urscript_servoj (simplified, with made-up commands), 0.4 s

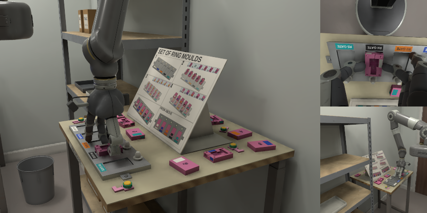R joints 2 59 -13 139 -28 -23 -59, 322 -78 26, 0 1 -100, 1 100 1, 40, tips 0 -32 158, 30 103 172, 0 31 160, -30 107 171. Torso joints 981. Base. Camera 95 -827 376, 45 85 -28, 89 -46 0
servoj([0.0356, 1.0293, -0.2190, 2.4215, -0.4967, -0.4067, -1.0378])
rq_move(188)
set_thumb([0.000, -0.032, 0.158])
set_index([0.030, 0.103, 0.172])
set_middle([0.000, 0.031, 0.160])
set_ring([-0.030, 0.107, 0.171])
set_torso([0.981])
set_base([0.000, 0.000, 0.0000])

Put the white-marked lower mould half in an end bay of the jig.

servoj([0.0106, 1.0010, -0.2222, 2.4437, -0.4845, -0.3967, -1.0360])
rq_move(212)
set_thumb([0.000, -0.029, 0.157])
set_index([0.030, 0.099, 0.174])
set_middle([0.000, 0.026, 0.158])
set_ring([-0.030, 0.112, 0.168])
